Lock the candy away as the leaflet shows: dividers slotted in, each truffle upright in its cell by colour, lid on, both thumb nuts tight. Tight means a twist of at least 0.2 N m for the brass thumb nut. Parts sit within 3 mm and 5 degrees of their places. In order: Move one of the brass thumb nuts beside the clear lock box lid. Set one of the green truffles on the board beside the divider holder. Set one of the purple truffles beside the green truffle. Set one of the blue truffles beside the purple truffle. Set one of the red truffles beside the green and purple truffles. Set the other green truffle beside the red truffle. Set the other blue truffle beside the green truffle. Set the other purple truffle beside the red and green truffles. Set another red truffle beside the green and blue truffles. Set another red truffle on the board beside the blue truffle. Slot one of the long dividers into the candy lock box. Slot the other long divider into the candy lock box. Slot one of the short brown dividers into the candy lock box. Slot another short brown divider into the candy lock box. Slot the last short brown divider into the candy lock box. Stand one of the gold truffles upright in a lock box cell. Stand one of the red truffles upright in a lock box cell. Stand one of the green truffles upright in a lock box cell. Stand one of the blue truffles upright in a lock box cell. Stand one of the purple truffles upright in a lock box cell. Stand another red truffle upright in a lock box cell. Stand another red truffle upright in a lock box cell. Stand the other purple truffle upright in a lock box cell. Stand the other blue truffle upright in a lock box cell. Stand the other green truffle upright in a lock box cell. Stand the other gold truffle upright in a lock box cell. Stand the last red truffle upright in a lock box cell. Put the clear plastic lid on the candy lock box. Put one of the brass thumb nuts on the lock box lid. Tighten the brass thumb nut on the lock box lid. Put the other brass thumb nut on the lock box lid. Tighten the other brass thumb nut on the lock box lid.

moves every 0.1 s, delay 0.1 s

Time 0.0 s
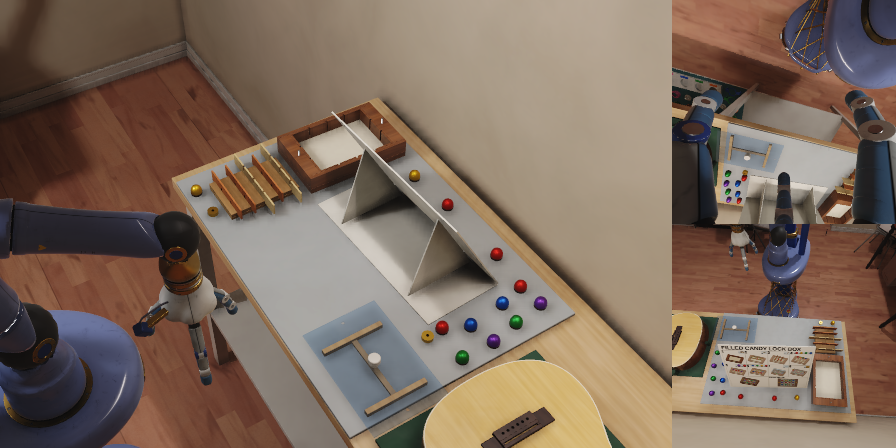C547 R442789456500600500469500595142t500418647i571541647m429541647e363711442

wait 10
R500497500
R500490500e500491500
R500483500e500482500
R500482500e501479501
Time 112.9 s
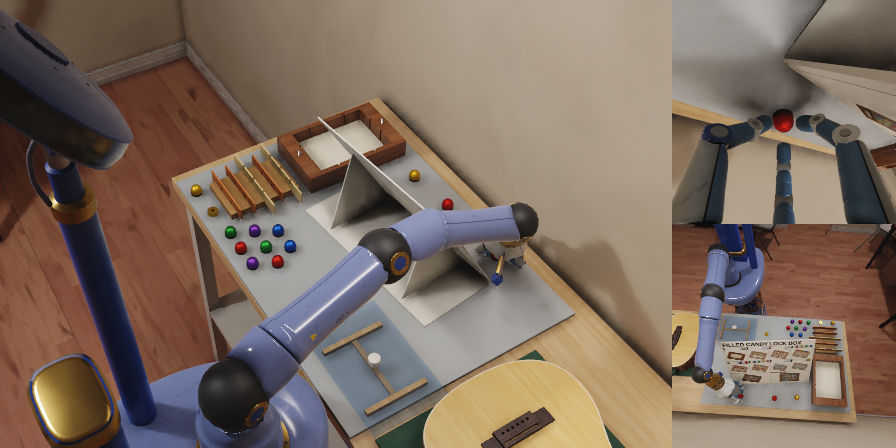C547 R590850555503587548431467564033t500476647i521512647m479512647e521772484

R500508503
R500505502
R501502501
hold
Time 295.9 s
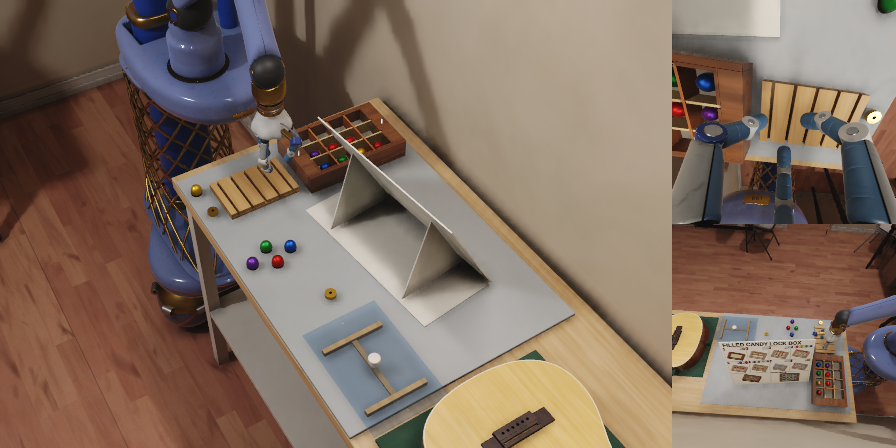C547 R463835606500600501401500485044t500470647i526515646m474515647e443716660

R491508451499501500500
R492508450
R492508450499501500500
R493508450
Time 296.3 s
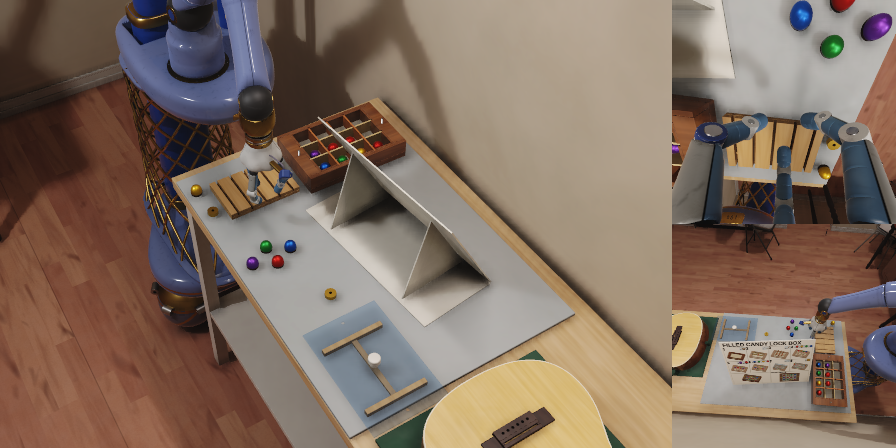C547 R460838584500600501401500486044t500470647i526515646m474515647e445727645

R493508450
R493508451499501500500
R494507454
R495506459
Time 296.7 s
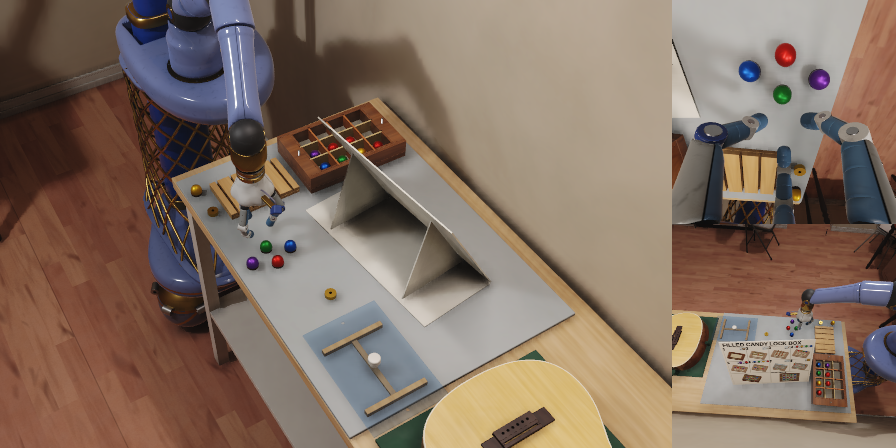C547 R456841565500600501401500487044t500470647i526515646m474515647e444738634

R496505469
R498503480
R500501490
hold
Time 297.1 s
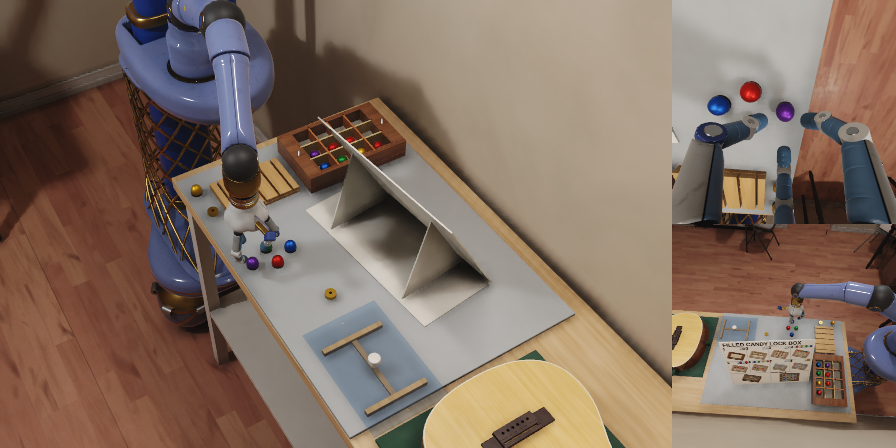C547 R454844551500600501401500487044t500470647i526515646m474515647e442752625

hold
hold
hold
R501509500t500505500i496498500m504498500
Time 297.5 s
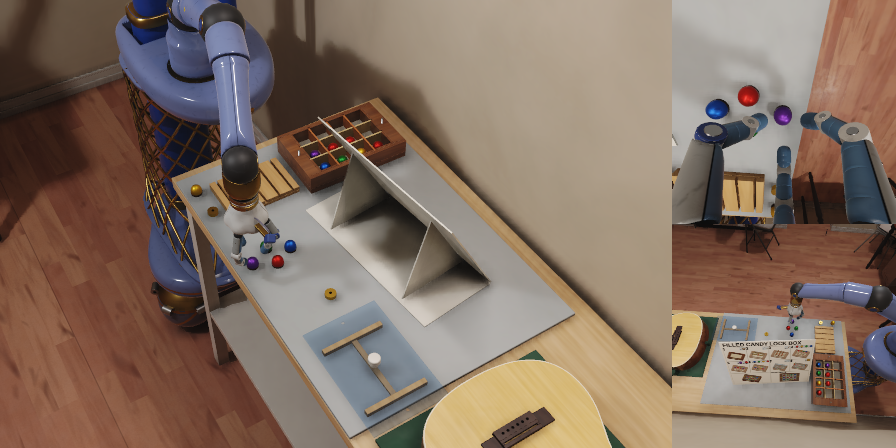C547 R455844550500600501401500487044t500470647i526515646m474515647e442752625

R501518500499501500500
R501519500t500505500i496498500m504498500
R501514500t500505500i496498500m504497500
R501507500t500505500i496498500m504497500
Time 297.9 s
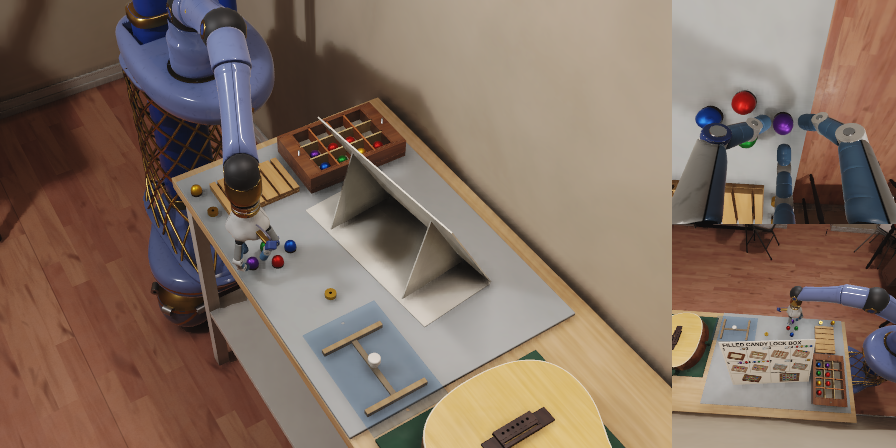C547 R455850550500600500401500488036t500475647i523513646m477513647e442754624

R500502500t500505500i496498500m504497500
Rt500505500i496498500m504498500
Rt500505500i496498500m504498500
Rt500505500i496498500m504498500
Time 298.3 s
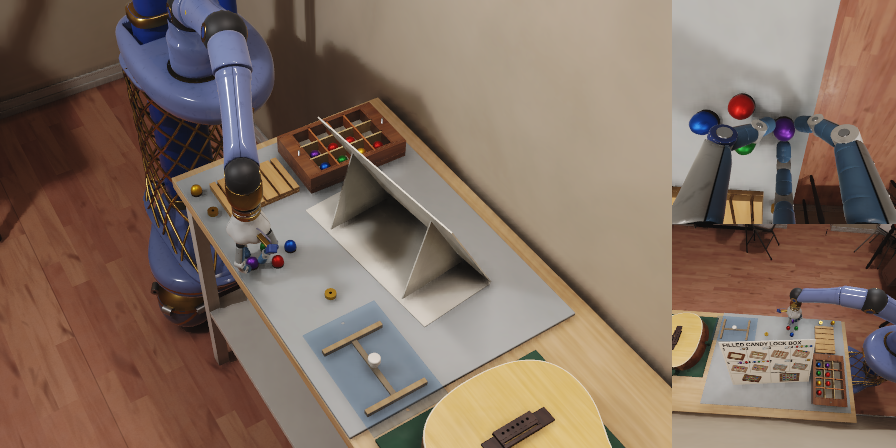C547 R455852550500600500401500488024t500481647i518511646m482510647e443755624

Rt500501500i496498500m501500500
Rt500502499i498499499m503498499
Rt500506497i493496496m508495496
Rt500508496i492495495m510494495
hold
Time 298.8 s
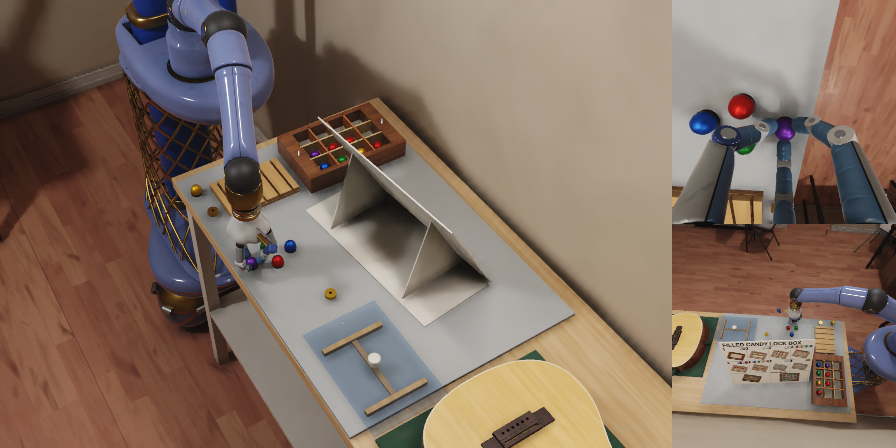C547 R455852550500600500401500488021t500483647i516510647m483510647e443755624

R500498501t500506497i494496497m508495496
R500486502500499500500t500505498i495497498m506496497
R501474507500497500500t500504498i496498498m505497497
R502474525500494500500t500503499i497498499m505497498
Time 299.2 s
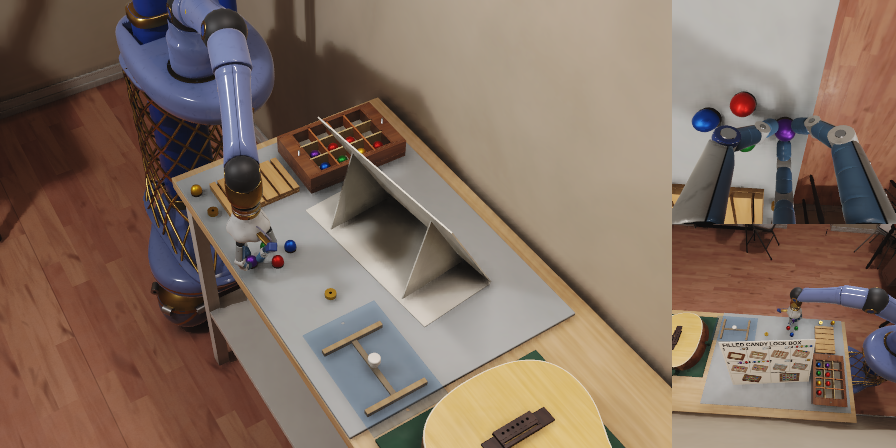C547 R455848551500600499401500487020t500484646i516509646m484509647e442751626

R503480543500490500500m504497498
R505485552500489500500
R505488554501489500500
R505490554501489501500m505497498
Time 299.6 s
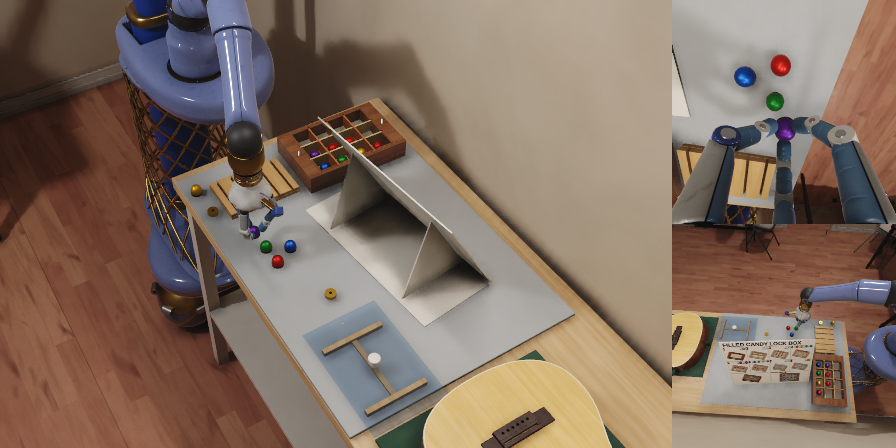C547 R457840567501600498403500475021t500483647i517509646m484509646e443735637

R506490554501489501500
R508491554501489500500
R509492554502489500500m504497498
R513493553502488501500
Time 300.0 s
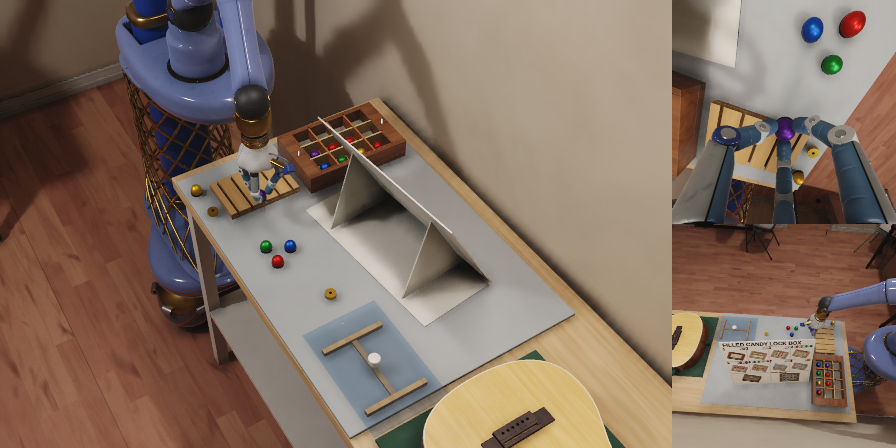C547 R459836590501600498409500459021t500483647i517509646m484509646e441721652

R516494552501487501500
R520496551501487501500
R524497549501486500500
R530499545501486500500
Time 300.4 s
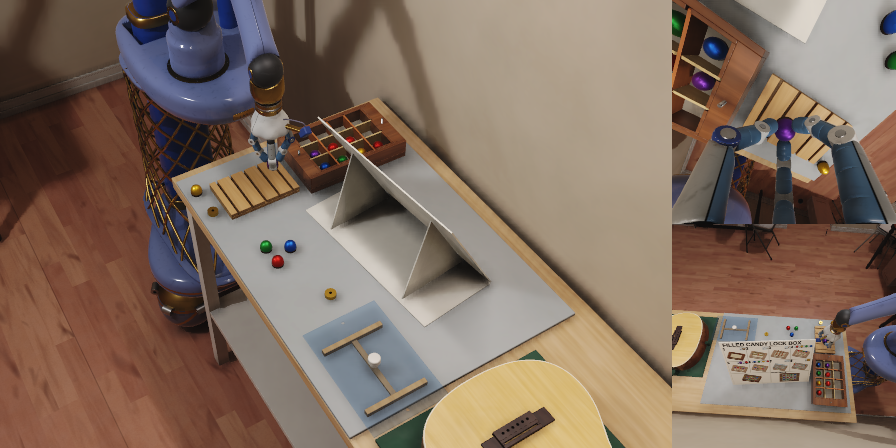C547 R467833616500600499420499440021t500483647i517509646m484509646e439711669

R534500543501487500500
R539500538501487500500
R543500533501487500500
R547500528501488500500
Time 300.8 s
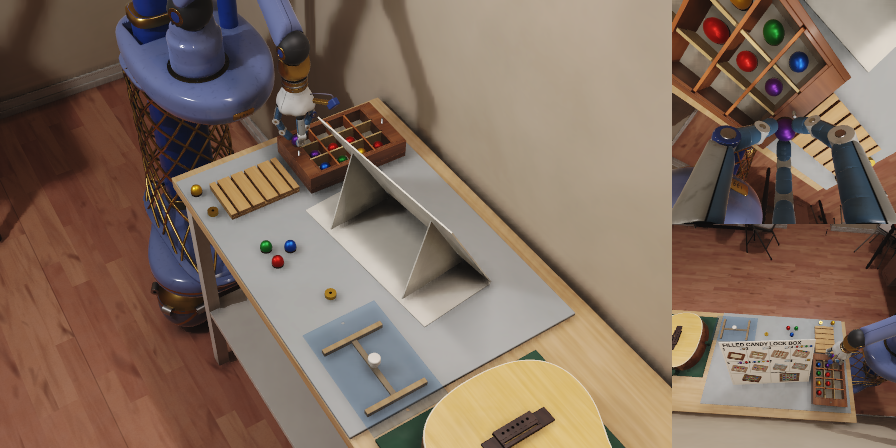C547 R483833634500600499434499425021t500483647i517509646m484509646e444711675

R549500524500488500500
R550500520500489500500e522510499
R551500518500490499500
R548503515500490499500
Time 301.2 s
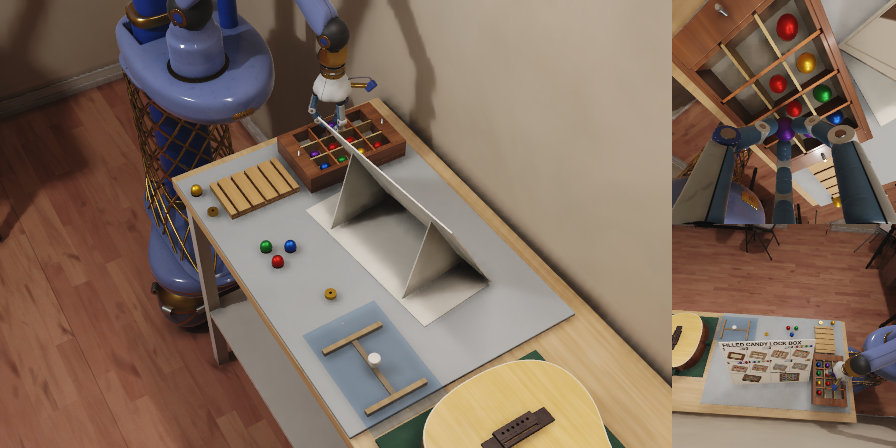C547 R502833644499600499447499415021t500483647i517509646m484509646e452714676

R543507514500489499500
R529511509501492499500
R515512505501496499500
R505507501
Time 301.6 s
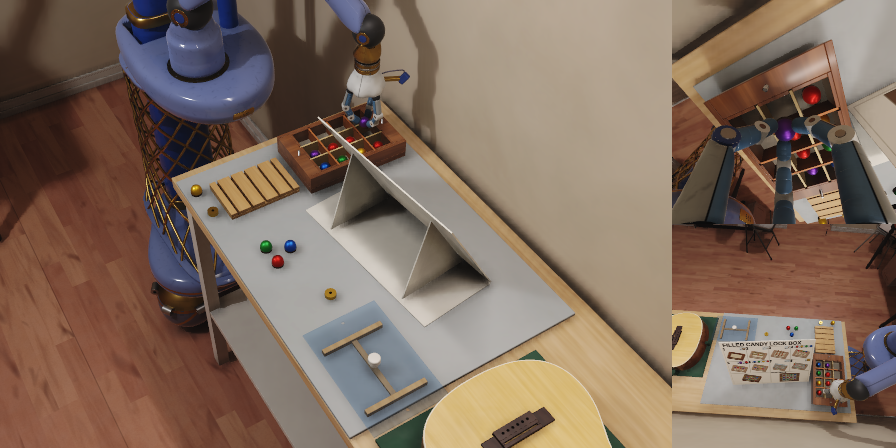C547 R521837650499600500460500408021t500483647i517509646m484509646e463722675

hold
hold
hold
hold
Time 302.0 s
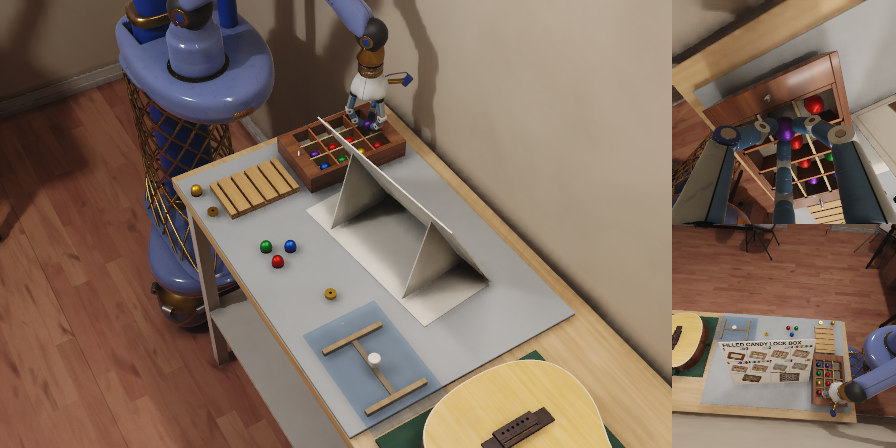C547 R521838651500600500461500408021t500483647i517509646m484509646e464722675

R499506501
R499511502
R499509501
hold
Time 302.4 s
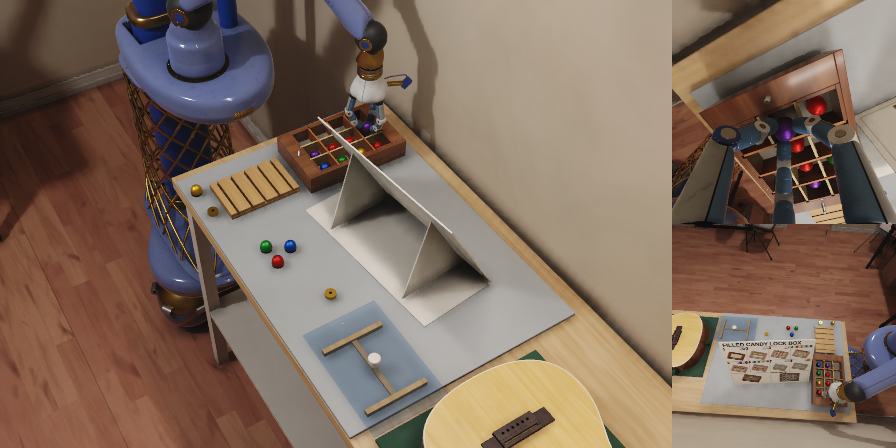C547 R521841651500600500461500408021t500483647i517509646m484509646e465723675

R500499500
hold
hold
hold
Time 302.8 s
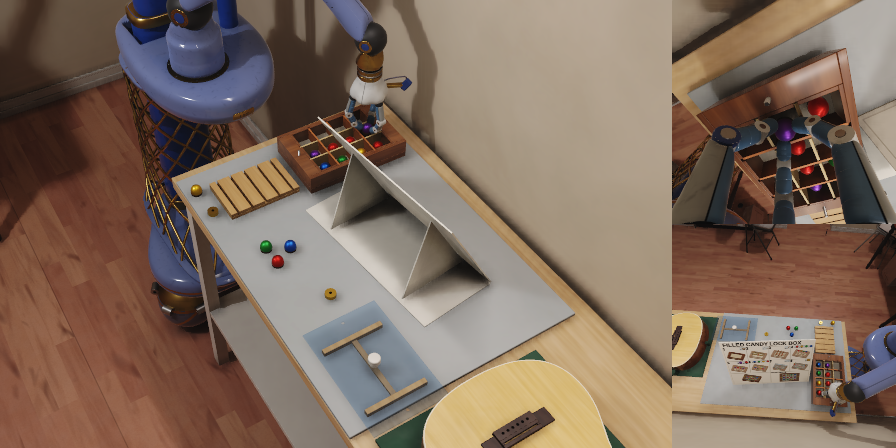C547 R521841651500600500461500408021t500483647i517509646m483509647e465723675

Rt500502499i498499499m502499499
Rt500499500i499500500m501500500
Ri501501500m499500500
Rt500498500i502501500m498501500
Rt500498500i502501500m498501500
Rt500497500i503502500m497502500
Rt500495500
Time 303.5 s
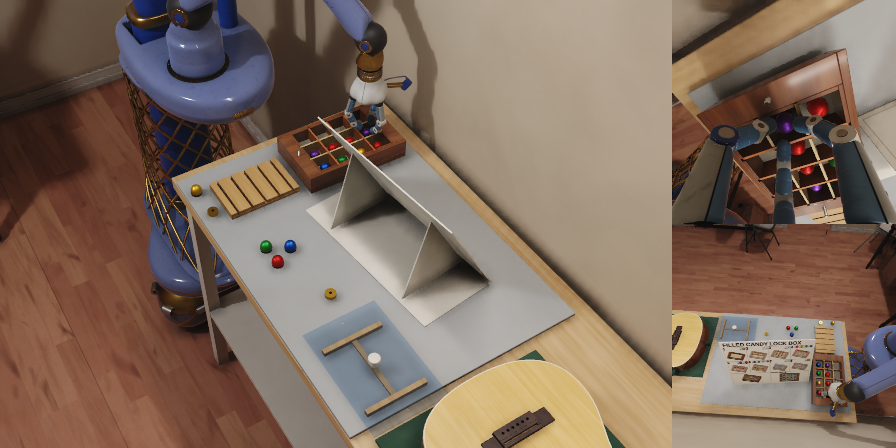C547 R521841651500600500461500408025t500481647i518510646m481510647e465723675

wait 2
Rt500498500
Rt500498500
hold
R500497500
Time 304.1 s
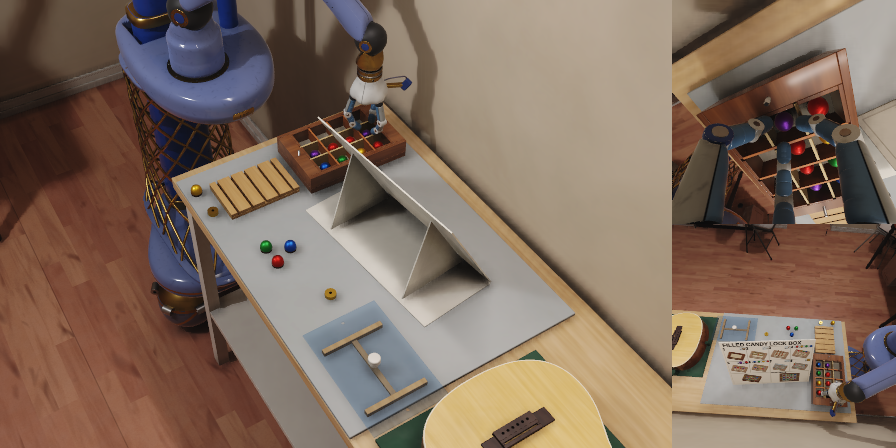C547 R521841651500600500461500408031t500477646i521512647m479512647e465723675

R500491500t500498501
R500488500t500499500
R499489500t500501500
R500493500t500501500
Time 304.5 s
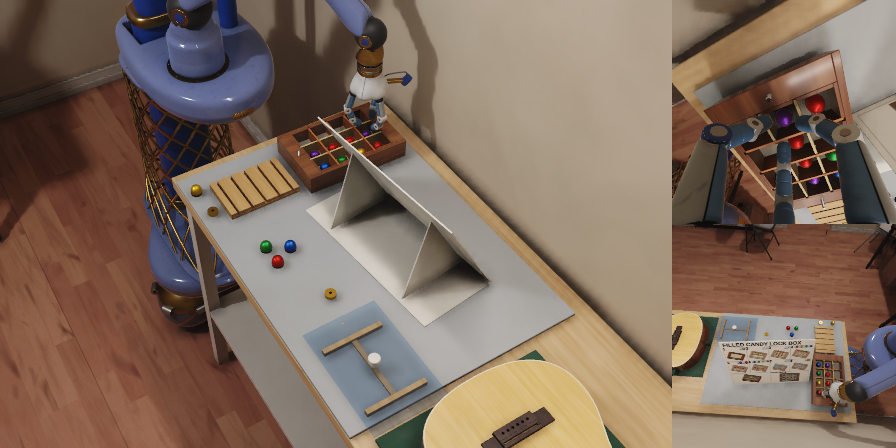C547 R521837651500600500461500408032t500475647i521512647m479512647e463721675

hold
hold
hold
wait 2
R499502500500504500500t500505500i496498500m505497500
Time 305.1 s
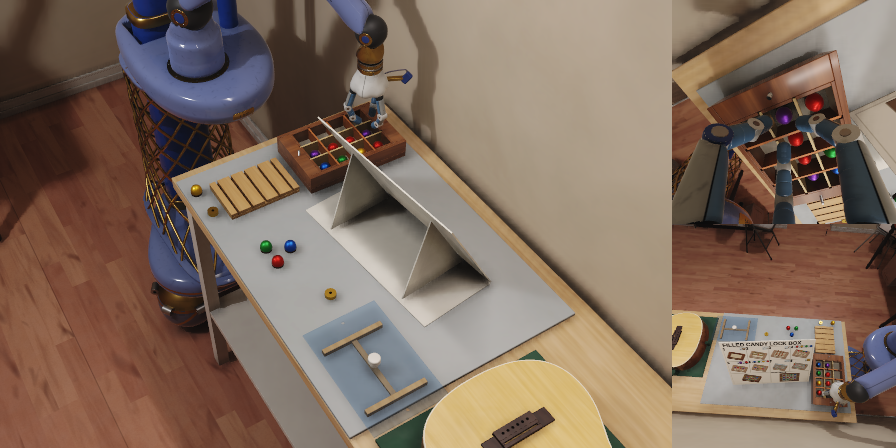C547 R521836651500600500461500408032t500476647i521512647m479512647e463721676

R499504500500508500500
R499504500500509500500t500505500i496498500m505497500
R499504500499510500500t500505500i496497500m505497500
R499505500499511500500t500505500i496497500m505497500
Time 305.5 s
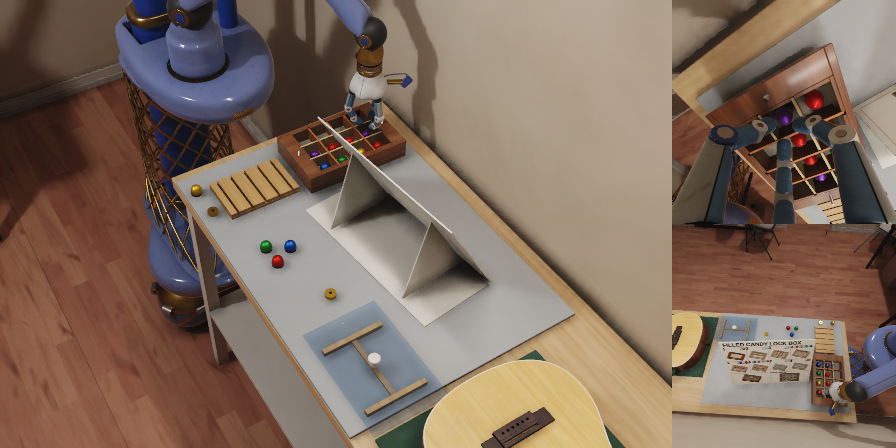C547 R521838651500600500450500413022t500481647i517510647m484509647e463722676

R499505500500510500500t500505500i496497500m505497500
R499505500501510500500t500505500i495498500m505497500
R499505500500511500500t500505500i495498500
R499505500500511500500t500501499i498499499m502499499
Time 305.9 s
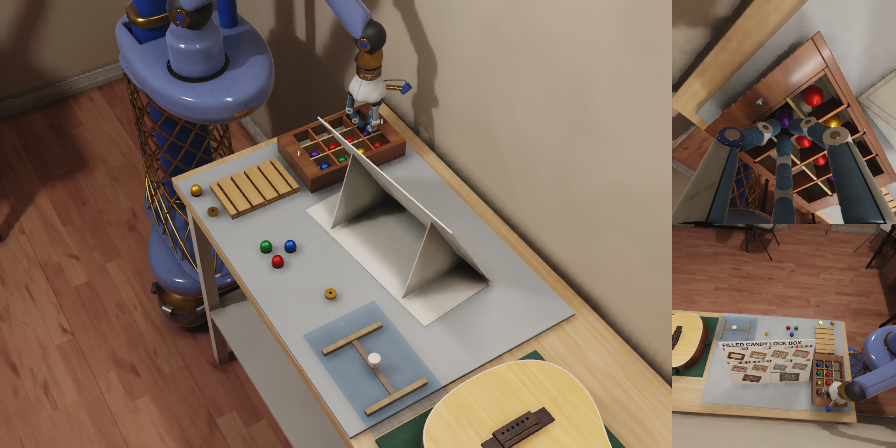C547 R520840651500600500437500422010t500487647i512507647m489506647e465723677

R499505500500510500500t500505498i494496497m507496497
R499504500500508500500t500501500i498499500m501500500
R499503500500506500500
Rm498501501
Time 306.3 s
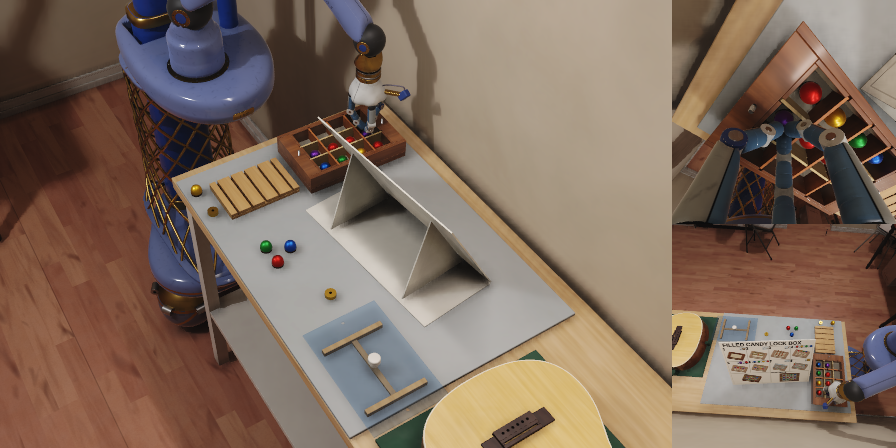C547 R520842651500600500426500433003t500490646i508505646m492504646e466724678

hold
hold
R500502500
R500504500
R500504500
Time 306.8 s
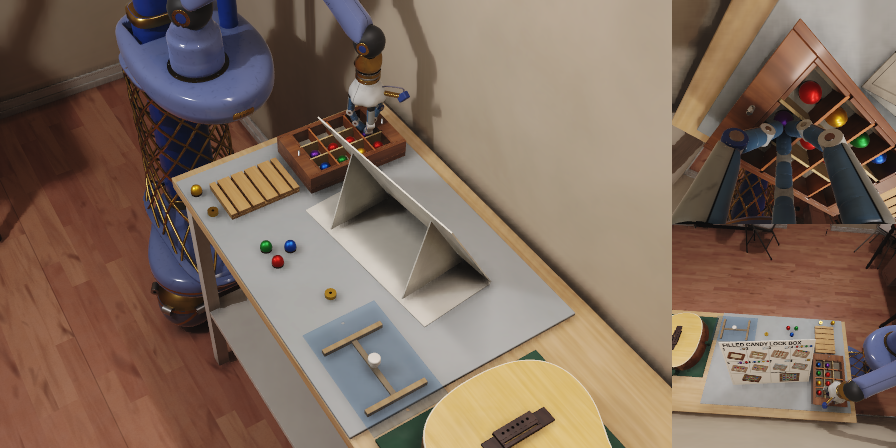C547 R520843651500600500426500433004t500490647i509505647m491505647e467724678

hold
R499501501
hold
hold
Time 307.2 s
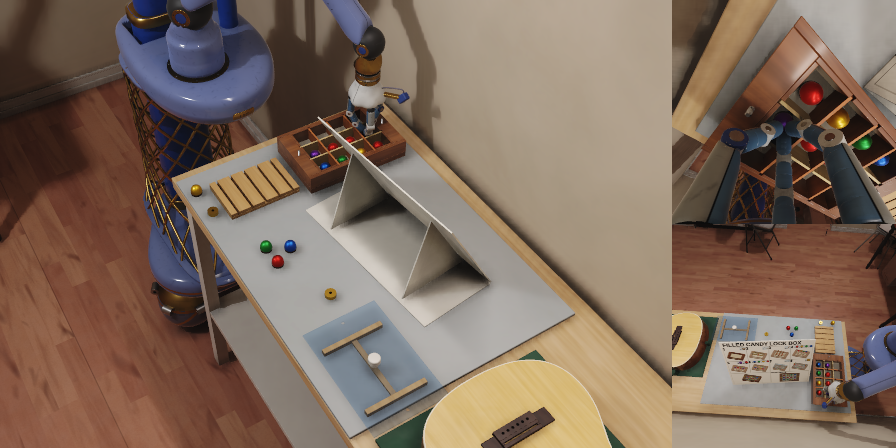C547 R520844651500600500426500433004t500490647i509505647m491505647e467724678

Ri500499500
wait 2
R501500500
R502500500
hold
R501500500
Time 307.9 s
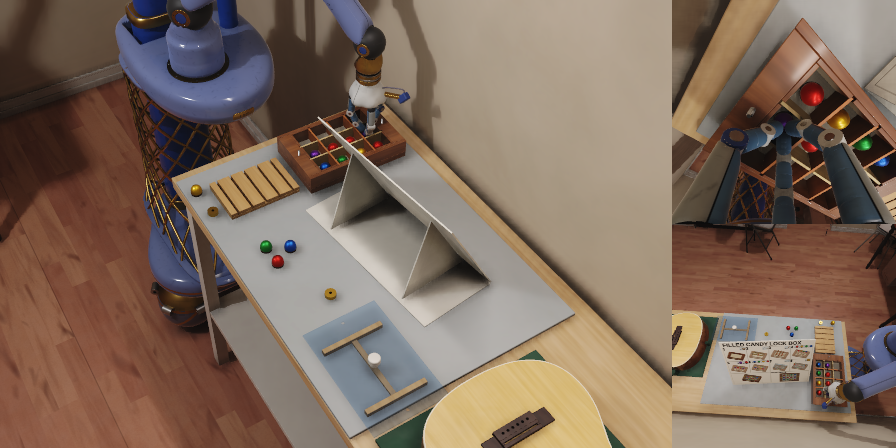C547 R520844651500600500426500433004t500490647i509505647m491505647e467725678

Ri499499499
R501499500
R500491500
R500482500
R499481500i500501501
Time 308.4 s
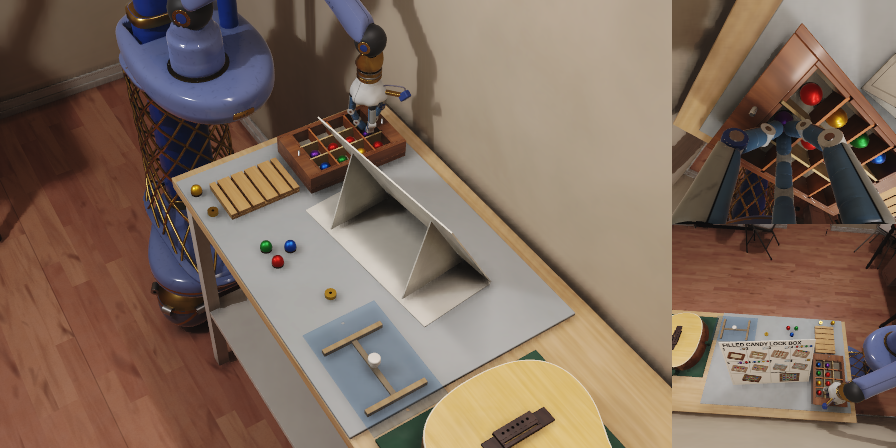C547 R520841651500600500426500433004t500490647i508504646m491505647e467724678

R500485500
R500492500
hold
hold
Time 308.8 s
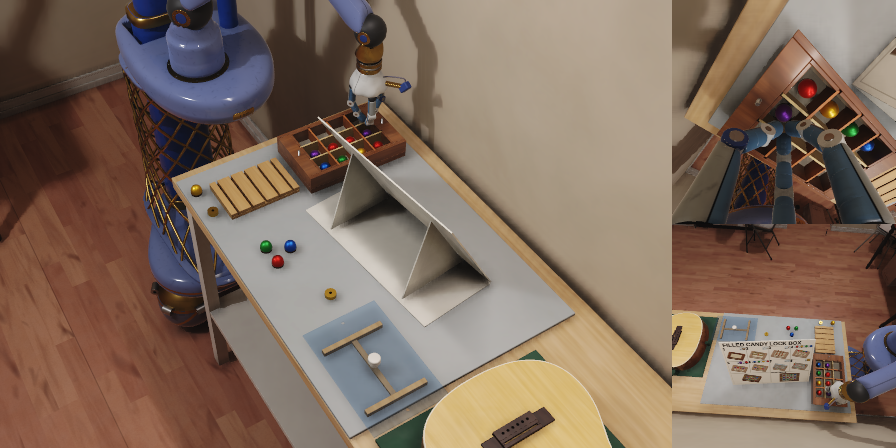C547 R520836651500600500426500433004t500490647i509505647m491505647e464721679

hold
hold
R489496496t500495500i505502500m496503500
R476492491500501500500t500489500i509505500m491505500
R462493487t500484500i514508500m486508500
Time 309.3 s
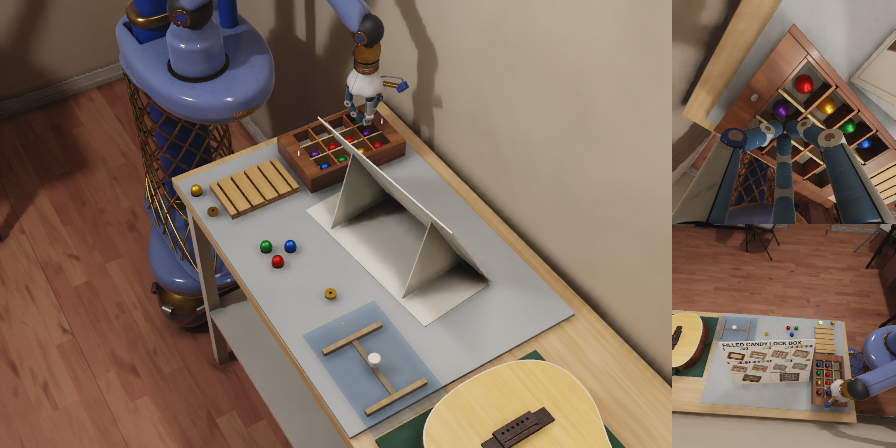C547 R517835650500600500425500433008t500488647i510506647m490506647e462720679

R455497485500501500500t500484500i514508500m485508500
R452500483
R452500482500501501500
R453500479500502501500
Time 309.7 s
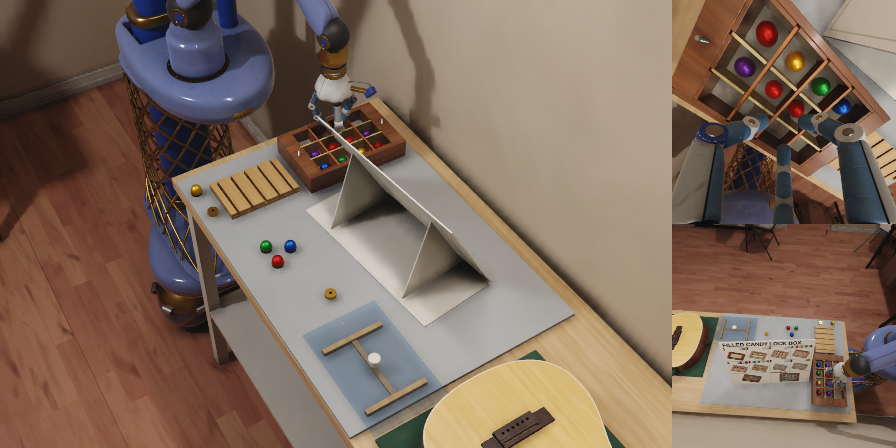C547 R497834643501600500425500434041t500471647i524514647m475514647e452714678

R455500475
R458500471
R461500468500501501500
R465500463500502501500
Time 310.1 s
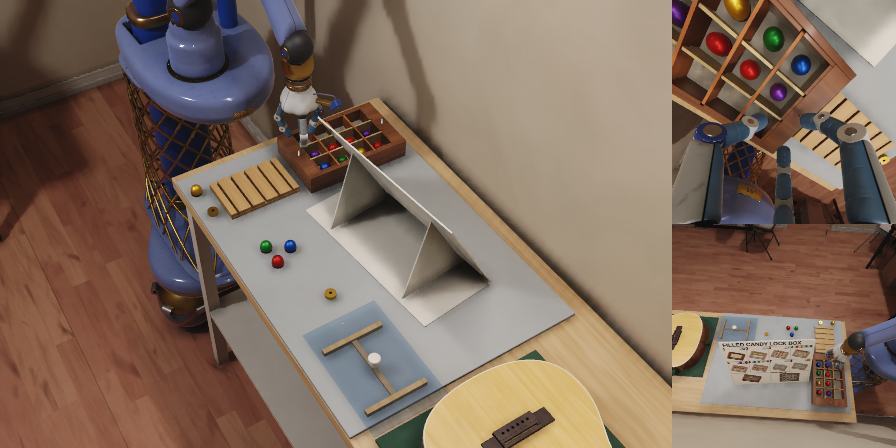C547 R476834629500600500423500436044t500470647i525515647m474515647e441710672

R469500459
R476501455500501500500
R483502453500502500500
R490505451
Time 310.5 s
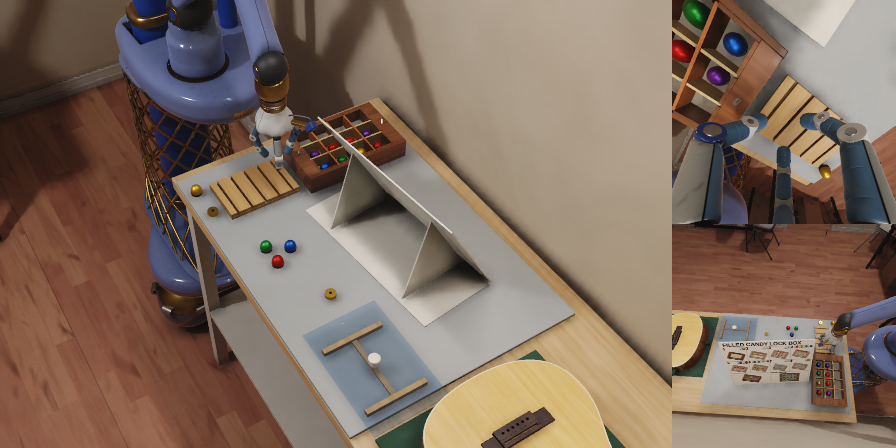C547 R466834612500600500422501438044t500470647i525515647m474515647e440712665

R497507450499501500500
R504508450499501500500
R509508450499501500500
R514509451499502500500
